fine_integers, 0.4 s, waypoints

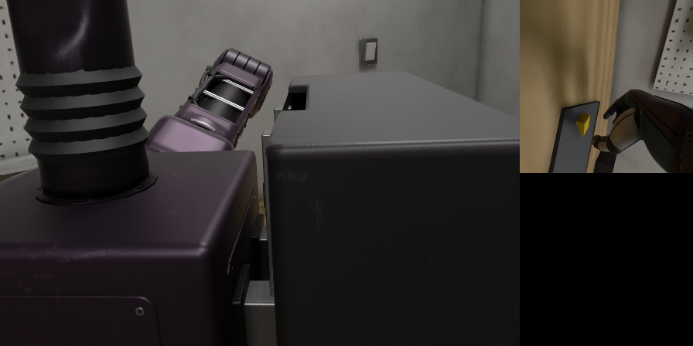R 163 -632 53, -41 -65 -64, 84 -54 0, 19, tips 13 17 104, 13 62 105, 5 37 62, -8 34 55, -18 33 50. Base. Camera -78 252 481, 11 -95 -28, -99 -10 -5
16312,-63199,5331,22168,12150,-10393,1921,1283,1733,10415,1287,6171,10547,517,3657,6204,-809,3358,5528,-1816,3260,4969,0,0,0

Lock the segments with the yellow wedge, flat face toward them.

16194,-63300,1975,22170,12153,-10397,1888,1311,1733,10412,1281,6177,10544,485,3686,6214,-813,3387,5541,-1780,3254,4935,-10,-5,-1
